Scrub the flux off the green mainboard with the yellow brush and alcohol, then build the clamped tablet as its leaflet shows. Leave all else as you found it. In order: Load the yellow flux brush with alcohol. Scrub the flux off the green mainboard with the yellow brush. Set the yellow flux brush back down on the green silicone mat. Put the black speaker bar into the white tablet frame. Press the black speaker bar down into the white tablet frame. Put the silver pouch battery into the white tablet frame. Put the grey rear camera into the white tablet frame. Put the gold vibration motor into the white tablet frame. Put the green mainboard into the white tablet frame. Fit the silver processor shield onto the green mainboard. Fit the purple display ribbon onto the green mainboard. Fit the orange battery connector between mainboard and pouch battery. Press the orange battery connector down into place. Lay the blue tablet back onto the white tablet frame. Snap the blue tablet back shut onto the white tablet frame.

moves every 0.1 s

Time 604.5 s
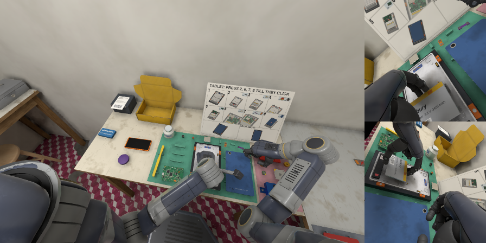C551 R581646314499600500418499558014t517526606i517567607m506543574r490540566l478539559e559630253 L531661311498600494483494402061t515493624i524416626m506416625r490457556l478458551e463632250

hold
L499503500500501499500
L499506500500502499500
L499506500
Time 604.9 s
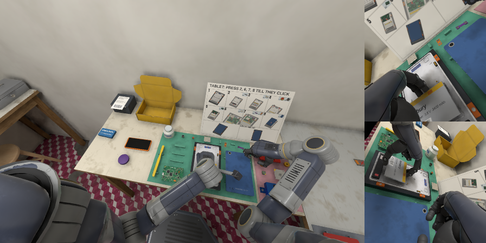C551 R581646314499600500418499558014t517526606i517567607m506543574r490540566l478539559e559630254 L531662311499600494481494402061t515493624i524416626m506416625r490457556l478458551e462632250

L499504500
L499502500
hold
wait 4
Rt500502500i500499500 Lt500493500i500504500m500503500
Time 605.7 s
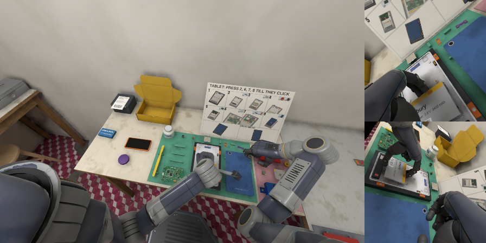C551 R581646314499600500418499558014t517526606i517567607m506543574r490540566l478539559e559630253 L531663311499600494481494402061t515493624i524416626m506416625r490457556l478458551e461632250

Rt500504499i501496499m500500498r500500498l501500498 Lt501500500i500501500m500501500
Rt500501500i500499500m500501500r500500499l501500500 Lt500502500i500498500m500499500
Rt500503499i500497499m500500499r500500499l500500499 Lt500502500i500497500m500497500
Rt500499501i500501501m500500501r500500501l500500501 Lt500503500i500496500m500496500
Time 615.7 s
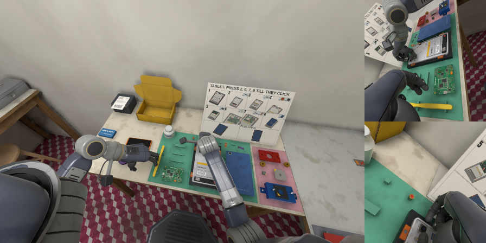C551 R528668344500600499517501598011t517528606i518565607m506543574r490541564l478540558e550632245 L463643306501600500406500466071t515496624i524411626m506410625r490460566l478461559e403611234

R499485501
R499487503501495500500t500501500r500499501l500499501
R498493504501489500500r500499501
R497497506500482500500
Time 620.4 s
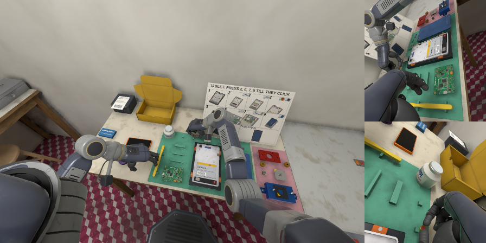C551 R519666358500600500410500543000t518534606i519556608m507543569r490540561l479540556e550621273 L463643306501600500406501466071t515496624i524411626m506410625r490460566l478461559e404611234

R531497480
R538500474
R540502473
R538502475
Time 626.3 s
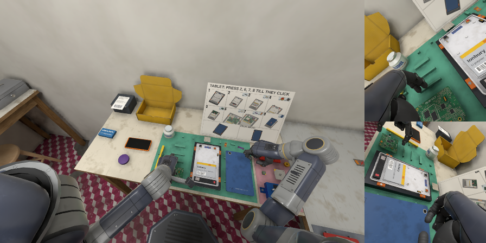C550 R581646314499600500418499557007t518531607i518563608m507543574r490540566l478539559e562631252 L491662307500600500485500401083t515502624i524404626m506404625r490460566l478461559e427625231

L500516499
L500513499
L499510499
L499507499
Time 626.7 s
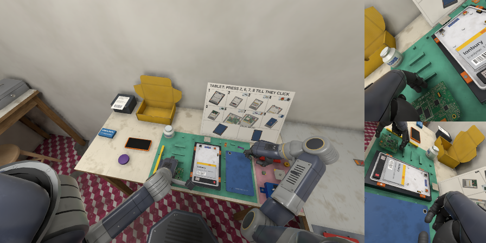C550 R581646314499600500418499557007t518531607i518563608m507543574r490540566l478539559e562631252 L491668307500600500485500401083t515502624i524404626m506404625r490460566l478461559e426625230

L500504500
L500501500
hold
hold
Lt500494500i500504500m500505500
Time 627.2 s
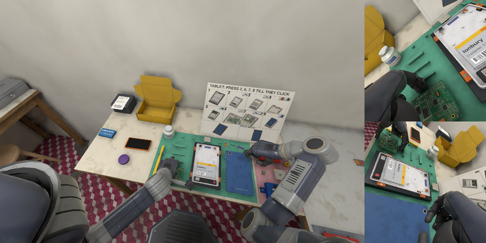C550 R581646314499600500418499557007t518531607i518563608m507543574r490540566l478539559e562631252 L491669307500600500485500401083t515502624i524404626m506404625r490460566l478461559e426624230

hold
Lt500495500i500504500m500505500
Lt500495500i500504500m500505500
Lt500495500i500504500m500505500
Lt500495500i500504500m500505500
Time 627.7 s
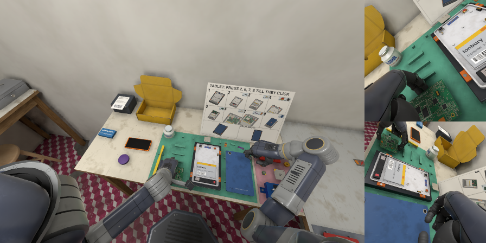C550 R581646314499600500418499557007t518531607i518563608m507543574r490540566l478539559e562631252 L491669307500600500485500401069t515495624i524411626m506411625r490460566l478461559e426624230

Lt500499500i500499500m500501500
Lt500494500i500501500m500502499r500500499l501500499
Lt500489500i500503500m500504499r500500497l501500497
Lt500490500
L500497499t500490500i499505500m500506500r500500497l501500497
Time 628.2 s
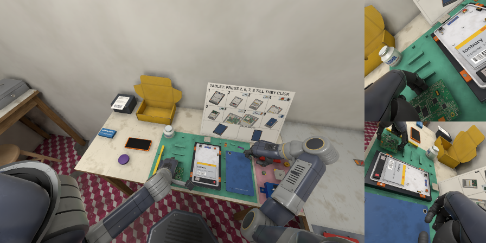C550 R581646314499600500418499557007t518531607i518563608m507543574r490540566l478539559e562631252 L491669307500600500485500401068t515494624i524411625m506411625r490460564l479461558e426624230

L500492499r500500497l501499497
L500486499
L500481500i500504500r500500497l500500498
L506481503r500499497l500500498
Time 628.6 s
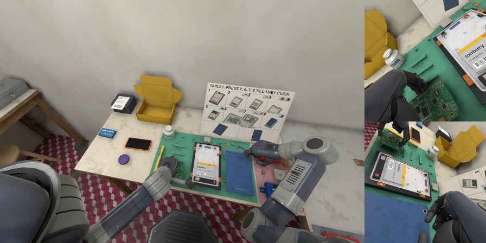C550 R581646314499600500418499557007t518531607i518563608m507543574r490540566l478539559e562631252 L491664307500600500485500401068t515494624i523411625m506412625r490460560l479460554e427625231

L514485507
L525491512499501500500
L534498517r499499498l500499499
L539501519499501500500
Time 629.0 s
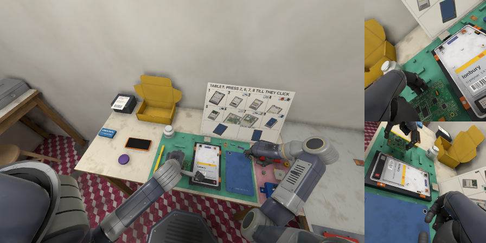C550 R581646314500600500418499557007t518531607i518563608m507543574r490540566l478539559e562631252 L502660313500600499485499401068t515494624i524411625m506412625r490459558l479460552e438630240

L541501520499501500500
R499499499 L542500521499501500500r500498499l500499499
L542500521499501500500
L540500520
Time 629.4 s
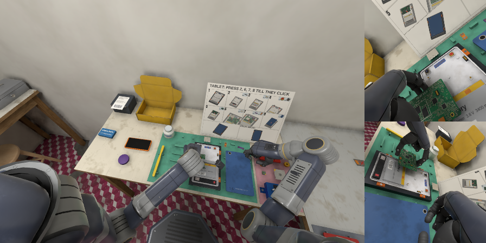C551 R581646314499600500418499557007t518531607i518563608m507543574r490540566l478539559e561631251 L520660322499600497483497401068t515494624i524411625m506412625r490457556l478459551e455633253

L537500518500501500500
L529500515500501500500
L520500510
L512500505500500499500
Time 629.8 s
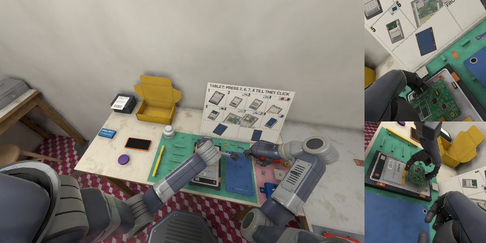C551 R581646313499600500418499557007t518531607i518563608m507543574r490540566l478539559e561631251 L533661329499600496482496402068t515494624i524411625m506412625r490457556l478459551e466631262

L504499502
hold
hold
hold
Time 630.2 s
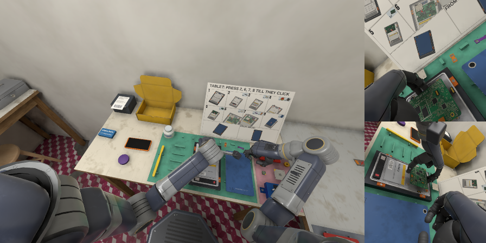C551 R581646313499600500418499557007t518531607i518563608m507543574r490540566l478539559e561631251 L535661330499600496482496402068t515494624i524411625m506412625r490457556l478459551e468631263

hold
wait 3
L498503499500501500500
L498507498
L498507498500501500500
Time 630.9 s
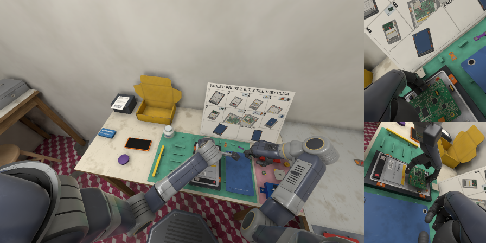C551 R581646313499600500418499557007t518531607i518563608m507543574r490540566l478539559e561631251 L534663329499600496481496402068t515494624i524411625m506412625r490457556l478459551e467631262

L499504499
L500502499
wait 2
L499499500
hold
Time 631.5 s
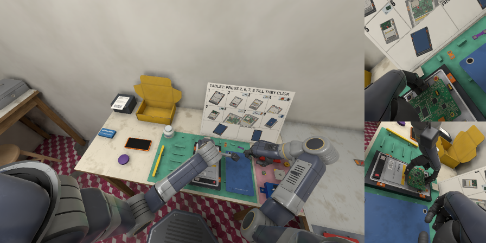C551 R581646313499600500418499557007t518531607i518563608m507543574r490540566l478539559e561631251 L534664330499600496481496402068t515494624i524411625m506412625r490457556l478459551e466631262

hold
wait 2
Rt499492500i499508500 Lt500495500i500502500m500503500
Rt498488500i498513500 Lt499500500i500501500m500501500
Lt500502500i500498500m500499500
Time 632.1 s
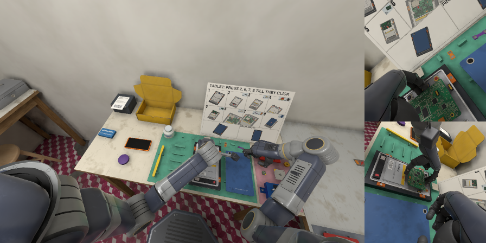C551 R581646313499600500418499557017t517525607i517570608m507543574r490540566l478539559e561631251 L534664330499600496481496402069t515495624i524411625m506411625r490457556l478459551e466631262

Rt499493500 Lt500502500i500497500m500497500
Ri500502499 Lt500503500i500496500m500496500
Rt500498500 Lt500503500i500497500m500496500
Lt500503500m500498500r500502503l500500503
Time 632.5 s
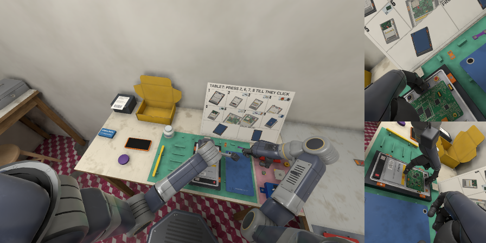C551 R581646313499600500418499557027t516518607i516576607m507543574r490540566l478539559e561631251 L534664330499600496481496402076t514498624i524407625m506407625r490457556l478459551e466631262

Lr500502507l500501503
Lr500500505l501502506
Lt501500500r500500502l500501503
Lr500500502l500500503
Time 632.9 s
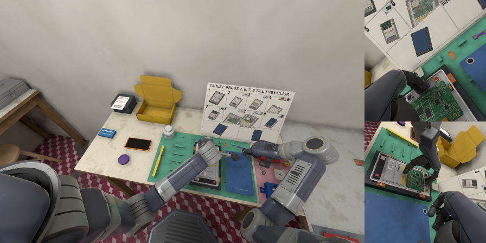C551 R581646313499600500418499557027t516518607i516576607m507543574r490540566l478539559e561631251 L534664330499600496481496402078t515500624i524407625m506407625r490459562l478460556e466631262

Ll500500502
L498494499r500500502
L497486499r500500502
R495501503500499500500 L491482497500502500500l501500501
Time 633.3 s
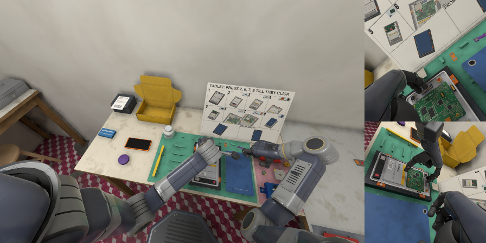C551 R581646314499600500418499557027t516518607i516576607m507543574r490540566l478539559e561631251 L534660329499600496480496402078t515500624i524407625m506407625r490459564l478460558e467631262

R488504510500497500500 L481485493500508500500
R480507518500495499500 L469488489500513500500r500501501
R472510525500493499500 L459489487501517499500l500501501
R467512531500491500500e495496515 L453490485501519499500r500501501
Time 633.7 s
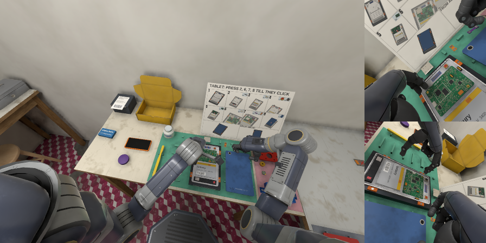C551 R573650321500600500414500551027t516518607i516576607m507543574r490540566l478539559e561630253 L521655325499600497463497407078t515500624i524407625m506407625r490460565l479461559e457633255

R465513533500490500500 L451490484500519499500
R465514533501490500500 L452489484500520500500
R466514533501490500500 L453490484501520500500
R466514533501490500500 L453490483501520500500
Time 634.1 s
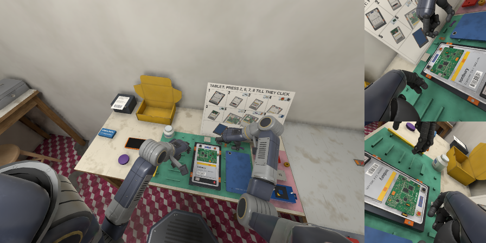C551 R558656336500600499407500537027t516518607i516576607m507543574r490540566l478539559e559627262 L501651318500600498438498422078t515500624i524407625m506407625r490460566l479461560e446632241

R465514534501491500500 L452490483500520500500
R466513532501491500500 L452490484500520500500e499497486
R469512530501491500500 L452490484500520500500e504499493
R475510525501493500500 L455490485500520500500
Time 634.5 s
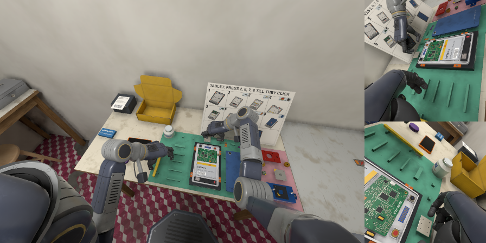C551 R542663352500600499402500522027t516518607i516576607m507543574r490540566l478539559e558621274 L477645311500600500415500447078t515500624i524407625m506407625r490460566l479461560e445630233

R483507517501495500500 L458491486500518500500
R491503509 L466493488500515500500
R496500503501499501500 L476495490499511500500
L485497494499507500500
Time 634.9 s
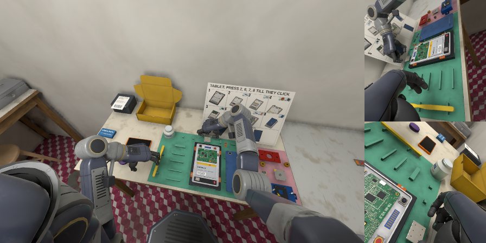C551 R538664356500600500402500518027t516518607i516576607m507543574r490540566l478539559e557617280 L464642306501600501406501465078t515500624i524407625m506407625r490460566l479461560e450631237

L494499497
hold
hold
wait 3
R501500499 L501500499
